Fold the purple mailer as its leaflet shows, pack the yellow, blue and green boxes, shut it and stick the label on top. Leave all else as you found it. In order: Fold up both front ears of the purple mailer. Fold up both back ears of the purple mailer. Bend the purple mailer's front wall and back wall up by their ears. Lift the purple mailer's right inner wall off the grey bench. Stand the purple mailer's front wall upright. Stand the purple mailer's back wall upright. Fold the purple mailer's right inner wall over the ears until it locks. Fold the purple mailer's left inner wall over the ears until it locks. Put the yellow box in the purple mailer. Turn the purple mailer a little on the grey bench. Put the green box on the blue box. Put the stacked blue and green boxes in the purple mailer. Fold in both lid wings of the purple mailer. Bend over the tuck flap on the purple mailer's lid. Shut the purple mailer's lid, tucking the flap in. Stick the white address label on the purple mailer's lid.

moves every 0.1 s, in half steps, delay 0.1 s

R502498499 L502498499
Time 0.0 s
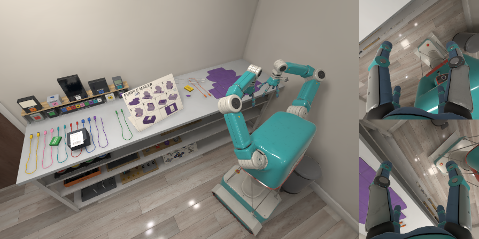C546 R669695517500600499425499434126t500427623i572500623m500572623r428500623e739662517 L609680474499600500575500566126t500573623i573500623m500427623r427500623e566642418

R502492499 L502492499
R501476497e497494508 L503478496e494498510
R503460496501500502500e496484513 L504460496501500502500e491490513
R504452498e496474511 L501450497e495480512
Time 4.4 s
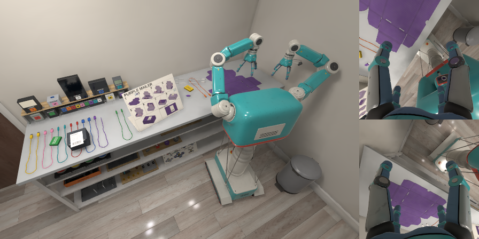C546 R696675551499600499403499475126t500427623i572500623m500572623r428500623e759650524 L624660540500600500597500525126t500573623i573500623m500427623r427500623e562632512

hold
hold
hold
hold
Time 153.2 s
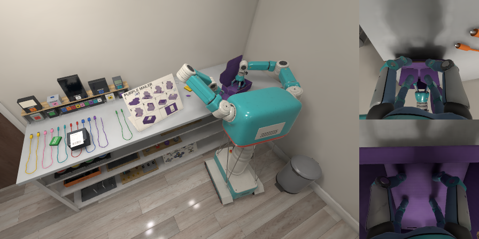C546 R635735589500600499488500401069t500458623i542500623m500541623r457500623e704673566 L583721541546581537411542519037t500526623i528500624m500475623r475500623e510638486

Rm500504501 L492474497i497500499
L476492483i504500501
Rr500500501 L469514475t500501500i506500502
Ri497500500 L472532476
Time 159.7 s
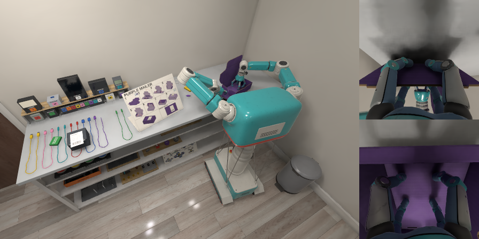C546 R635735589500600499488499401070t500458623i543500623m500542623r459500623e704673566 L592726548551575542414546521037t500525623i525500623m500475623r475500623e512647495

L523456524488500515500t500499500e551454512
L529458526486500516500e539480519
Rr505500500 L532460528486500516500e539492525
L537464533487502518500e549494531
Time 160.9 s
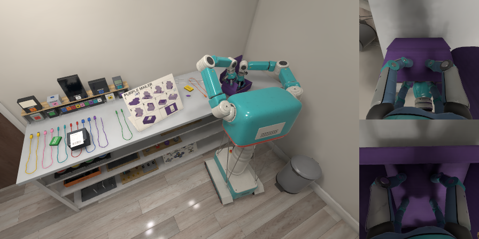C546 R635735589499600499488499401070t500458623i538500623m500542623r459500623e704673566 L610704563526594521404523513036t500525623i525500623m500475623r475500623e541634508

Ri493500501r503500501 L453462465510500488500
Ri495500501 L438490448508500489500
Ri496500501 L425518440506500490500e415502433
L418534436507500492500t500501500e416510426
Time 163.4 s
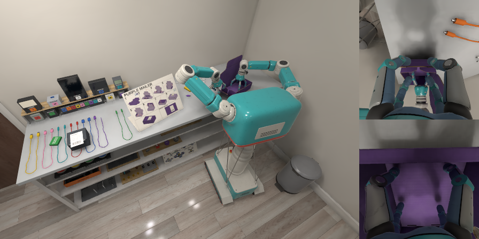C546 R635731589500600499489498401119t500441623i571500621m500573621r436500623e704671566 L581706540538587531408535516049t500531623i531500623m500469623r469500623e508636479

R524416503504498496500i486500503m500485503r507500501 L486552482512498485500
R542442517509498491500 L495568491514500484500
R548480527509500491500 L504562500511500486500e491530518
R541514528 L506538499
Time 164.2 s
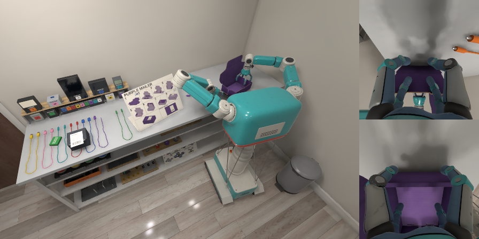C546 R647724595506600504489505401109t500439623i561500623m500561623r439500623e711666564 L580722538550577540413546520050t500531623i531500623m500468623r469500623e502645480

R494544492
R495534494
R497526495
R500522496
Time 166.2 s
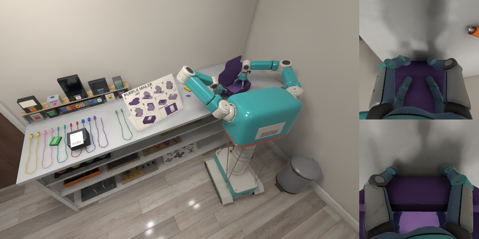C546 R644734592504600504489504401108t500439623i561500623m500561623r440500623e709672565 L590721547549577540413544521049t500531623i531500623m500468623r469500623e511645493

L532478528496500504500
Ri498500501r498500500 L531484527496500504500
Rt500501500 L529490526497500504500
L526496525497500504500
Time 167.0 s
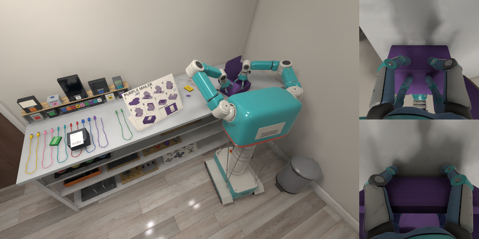C546 R644734592503600503489503401108t500439623i562500623m500561622r440500623e709672565 L603716558543583535410539518046t500531623i531500623m500472622r473500622e525641504

L516520514493500508500m500495502r493500502
Rr496500500 L513520513494500505500r494500502
Ri497500501 L511518512496500504500m500497501
L513514513495500507500
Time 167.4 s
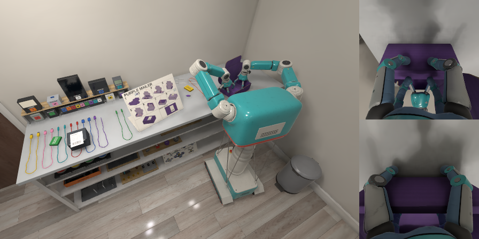C546 R644734592503600502489503401108t500439623i561500623m500561623r440500623e709672565 L606719560539587531408535516051t500532623i533500623m500467624r466500624e531643508

Rm500500501 L513512513490500512500m500499500r501500500
Ri497500500 L513512513492500511500i496500500m500501500r503500499
L513510512t500496499i494500499m500507498r508500498
Lt500493499i489500498m500511497r512500497
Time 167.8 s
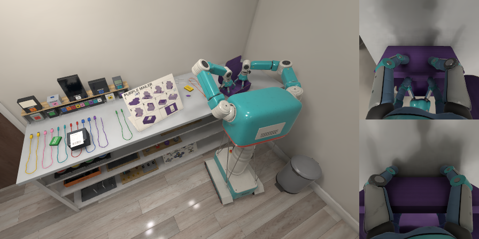C546 R644734592503600502489502401108t500439623i561500623m500560623r439500623e709672565 L607721561531592526405528514054t500533623i536500623m500465624r465500624e535643511

L510508511501500497500m500511497
Ri499500501
hold
Ri500500501m500501501 Lt500494499
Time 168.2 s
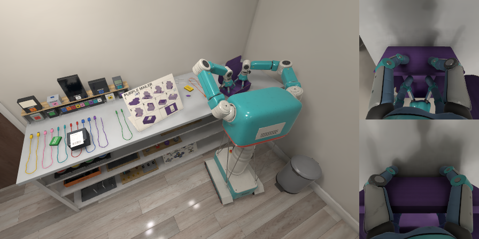C546 R644734592503600502489502401108t500439623i559500623m500560623r439500623e709672565 L607721561530592525405527513046t500532623i535500623m500473622r473500622e536643511

L507510510501502497500r503500499e509502504
L504514507495502503500e513504507
R501528497i498500500 L501518506492502511500i490500498
L496524504493500517500
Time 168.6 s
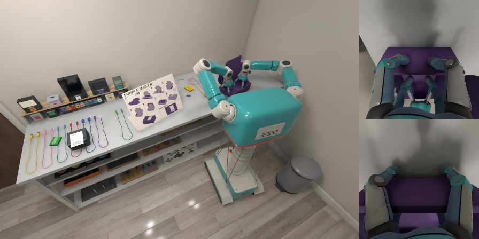C546 R644734592503600502489502401108t500439623i562500623m500560623r439500623e709672565 L607721561528593523404526513044t500532622i534500623m500474621r474500622e537643512

L491526505497498524500t500497500i495500499m500501500r501500500
Ri498500500 L488524508505496531500t500499500i498500500m500499501r498500501
L488518511511494535500t500502500i501500500m500498501r496500501
L488514511516492537500i502500501m500498501r496500501
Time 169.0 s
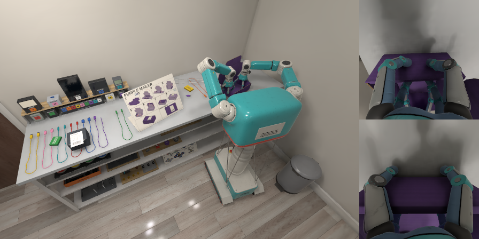C546 R644734592503600502489502401108t500439623i560500623m500561623r439500623e709672565 L606725562511597522401509511042t500528622i529500622m500473622r475500622e546641514

L486512512521494537500i503500500r496500500
L486508512523496536500t500502501i502500501m500498501r496500501e578476494
L487506509524496535500t500502501m500499500e581480492
Ri500500501 L489504510523496533500e579488492
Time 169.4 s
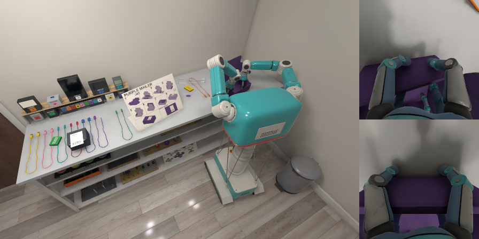C546 R644734592503600502489502401108t500439623i560500623m500561623r439500623e709672565 L603727564484592536402481506049t500530622i531500623m500468623r471500622e562636514

L489504510520498530500
L493502508512498519500m500503500
Rm500501500 L496500504506498508500
Rr499500499 Lm500504500
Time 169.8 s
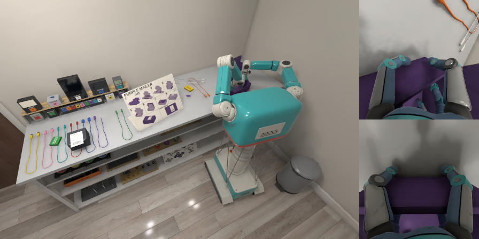C546 R644734592503600502489502401108t500439623i561500623m500561623r438500623e709672565 L600728566465581548408461499053t500532623i531500623m500465623r469500623e576634512

Lm500505499
Rr499500500
Rm500501501 Lm500505499
Ri498500500 Lt500495500i495500500m500502499r505500500
L497500499m500501500
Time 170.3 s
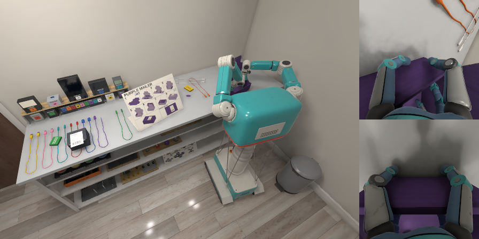C546 R644734592503600502489502401108t500439623i561500623m500561622r438500622e709672565 L600728566465580549408460499052t500532623i531500623m500466623r469500623e576634512

Li495500500
Rt500500501m500501502r500500501 L497500499t500495500i495500500m500501500r505500500
L496500497t500495500i495500500r505500500
Li495500500r505500500
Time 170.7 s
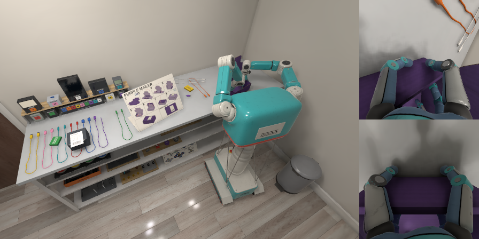C546 R644734592503600502489502401109t500439623i561500623m500561623r438500623e709672565 L600728566465580549408460498047t500525623i526500623m500465624r474500623e576634512

Rm500500501r501500500 L496502496t500495500i495500500m500501500r501500500
Lt500495500i495500500r500500499
Rt500500499 L497502495i495500500r500500499
Lt500495500i495500500
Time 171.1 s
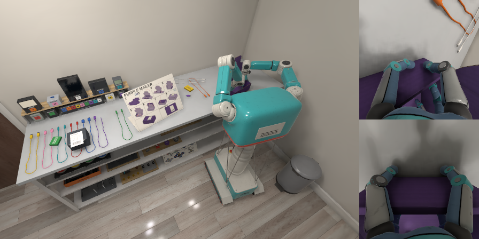C546 R644734592503600502489502401109t500439624i561500623m500561623r438500623e709672565 L600728566465580549408460498042t500519623i520500623m500464624r474500623e576634512

Rr501500501 Lt500495500i495500500
Li495500500
Rr502500501 Lt500500499
Rt500501500 Lt500493496i488500494m500514496r512500496
Rr502500501 Lt500485492i479500487m500525491r523500490
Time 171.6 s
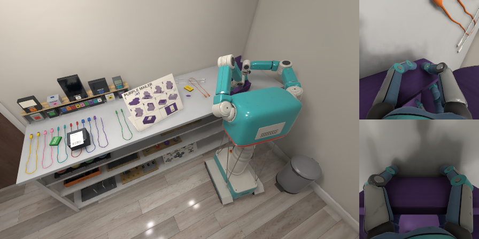C546 R644734592503600502489502401109t500439623i561500623m500561623r438500623e709672565 L600728566465580549408460498039t500516623i516500624m500464624r474500623e576634512

Rm500500502 Lt500481488i473500480m500533486r529500484
Lt500482489i474500481
Rr503500501 Li475500483
Lt500484491m500527489
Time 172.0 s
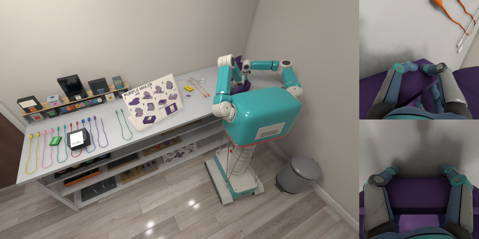C546 R644734592503600501489502401108t500440623i561500623m500561623r438500623e709672565 L599728566465580549408460498028t500512621i513500622m500471622r477500622e576634512

Lm500519492r525500486
Lm500511496r522500488
Rt500500501m500500501 L506498499i479501485m500504499r519501489
Ri499500501 Li479501485r519501489
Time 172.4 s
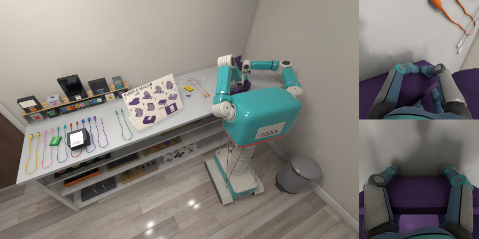C546 R643734592503600501489502401108t500440623i561500623m500561624r439500623e709672565 L599728565464580548409460498012t500508620i509500620m500483618r483500620e576634512

Li480502485r520502489
Rr504500501 Lt500485489i474502480m500511495r525502484
Lt500477480i466502465m500523485r535502471
L504498498t500476479i465502463m500524484r536502469
Ri498500500m500499500 Li465502462r536502468
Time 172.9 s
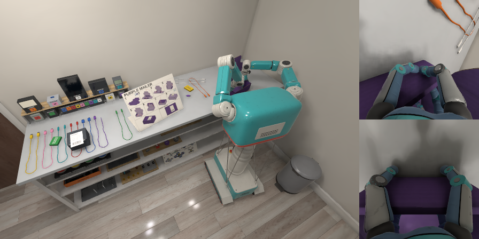C546 R643734592503600501489502401108t500439624i561500624m500561623r439500623e709672565 L599728565464580548409460499011t500508619i509500620m500483618r483500620e576634512

Rt500500499 L503498496500500500500i465502462m500525484r536503468
Li465500464m500529477r536500469
hold
Rr505500501
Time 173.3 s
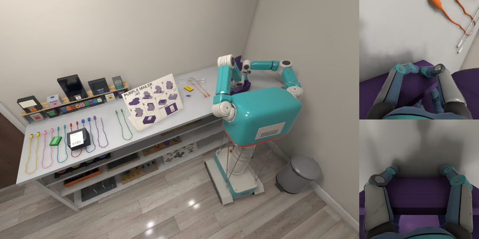C546 R643734592503600502490502401109t500439623i560500623m500561623r438500623e709672565 L599728565464580549409459499011t500507619i509500620m500483618r483500620e576634512

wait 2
Ri499500500m500499502
Ri500500501 Le473516514
Rt500500501i501500500m500498502r506500502 Le450534525
L503498501e445544528
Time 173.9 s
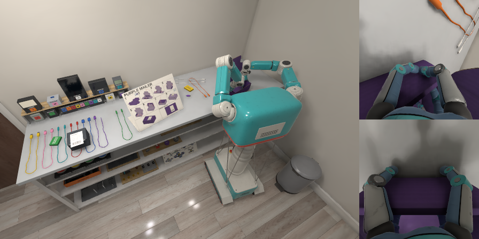C546 R643734592503600502490502401109t500439623i561500623m500561623r439500623e709672565 L599728565464580548409460499010t500507619i509500620m500483618r483500620e573635513

Ri499500500 Le446548527
Le447552524
Le454560523
L503500501499500503500e472546516
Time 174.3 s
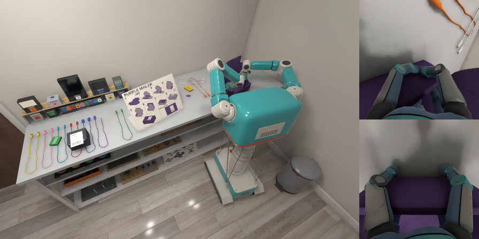C546 R643734592503600502490502401109t500439624i561500623m500561623r439500623e709672565 L599728565464580548409460499010t500507619i509500620m500483618r483500620e561645519

L505500502496500509500e503526510
Rm500497502 L507502501492498515500t500478481i466500466m500528479r534500471
Rr506500501 L509506500489500519500
Rt500501499i499500500 L509508500488502520500t500477479i465500463m500529477r535500469
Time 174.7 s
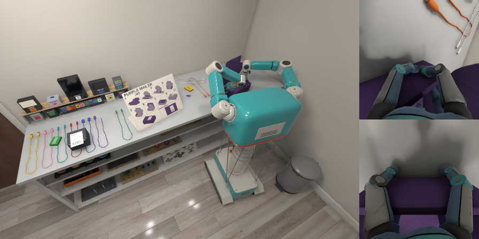C546 R643734592503600502490502401109t500439624i561500623m500561623r439500623e709672565 L599728565457578545412453499012t500508619i509500620m500483618r484500620e560652521

L508512498493502517500
L508518498498502514500
L506522499499504512500
L505528502502504513500
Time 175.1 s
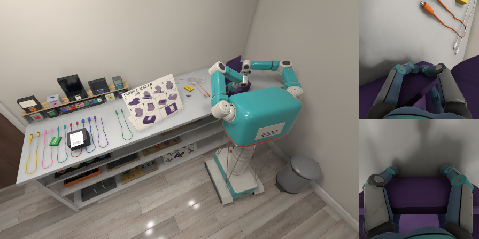C546 R643734592503600502490502401109t500440623i561500623m500562623r440500623e709672565 L600728565450575543417445500014t500510620i509500620m500482618r486500619e566653522

L504534503505504513500
Rm500495501 L504538503507504514500
Rt500500501m500494502 L502542504509504518500
Ri497500501 L500544504509502518500e537540511
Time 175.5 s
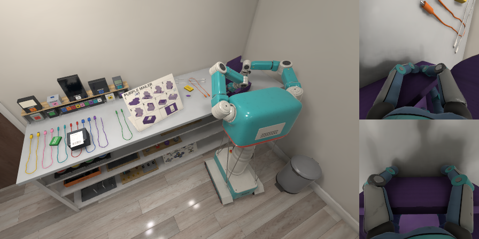C546 R644734592503600502490502401110t500440623i562500622m500563623r440500623e709672565 L600729564451574545417444501014t500509620i508500620m500482618r486500619e566654522

R499504507500500500500m500493502 L499502507498500501500e500500500
Rr504500501 L499502507
R499502503i496500501m500494501 L500504504505498509500
Rt500499500r501500501
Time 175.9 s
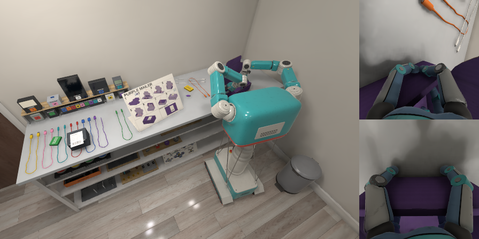C546 R644734593501600500490500401107t500440623i561500623m500560624r443500624e710672565 L600728565453576545416446503014t500509619i508500620m500482618r485500619e564653522

Rm500495500
Rm500496500r499500500
Ri499500501r498500500
Rm500498500
Rt500501500m500499500r498500500
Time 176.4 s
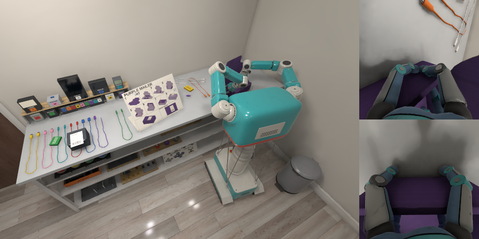C546 R644734593502600501490501401105t500439624i560500624m500558624r441500624e710672565 L600728565452575546416445502014t500509619i508500620m500481618r485500619e565653522

Ri499500500m500499500r498500499
Ri499500500m500501500
Ri500500499
Rm500501500
Rm500502500
hold
Ri500500501
Rm500501500
Rt500499499
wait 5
Ri498500500
Rt500501501m500500501
hold
Ri498500501
hold
Rm500498500
hold
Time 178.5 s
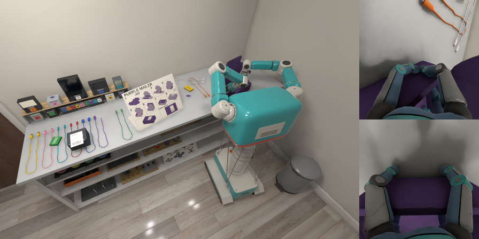C546 R644734593502600501490501401109t500440623i560500623m500562623r439500623e710672565 L600728565452575546416445502014t500509619i508500620m500481618r485500619e565653522

hold
R499506498 L501502502496498506500
R499510498t500500499m500498500 L501502502495496507500
R499514498i499500500m500497501 L501502502492494506500
R498516496t500499499 L501502502490494507500
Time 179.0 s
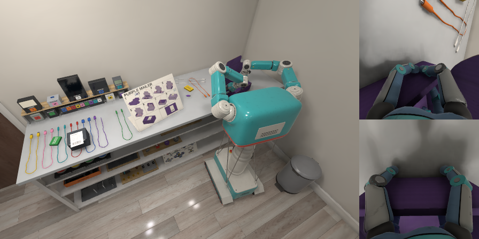C546 R644735593502600501490502401109t500440623i561500623m500562623r438500623e710672565 L600728565451576543417445502014t500509620i508500620m500481618r485500619e566653522

Rt500499500 L501506502494494510500
R501518497 L501510502497496513500
Rt500500501r502500501 L501514502500500513500
Rm500496502 L501520502505500513500e522528507
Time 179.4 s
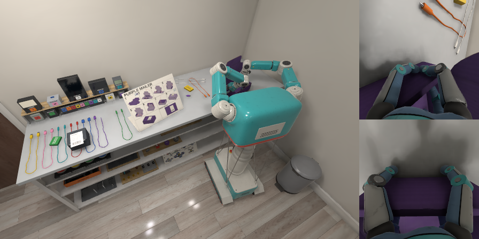C546 R644735593501600501490501401110t500439623i561500623m500562623r438500623e710672565 L601728565448575540418442502015t500510620i508500620m500481618r486500619e568655522

L501526502506500517500e524534508
Rt500501500i498500500 L501530502507500519500e529536508
Rm500495501r503500500 L499532503508500521500e531540509
R499518498 L499534503e529538508
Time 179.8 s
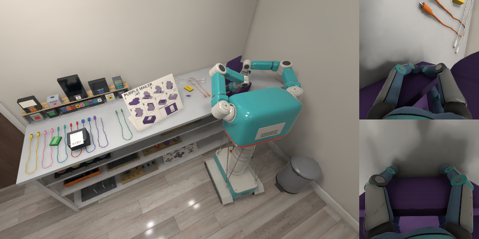C546 R644735593501600501490501400109t500439623i561500623m500562623r438500623e710673565 L601728564448574542419442502015t500510620i508500620m500481618r486500619e567657523

Ri497500501r503500501 L497534504510500520500
Ri497500501m500495501
L497534504
Rm500494502
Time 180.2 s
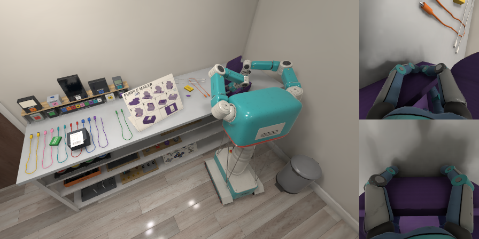C546 R644735593501600501490501401109t500440623i561500623m500562623r439500623e710673565 L601728564448574542419442502015t500510620i508500620m500481619r486500619e566659524

hold
hold
Rr503500500
Ri497500502m500494501
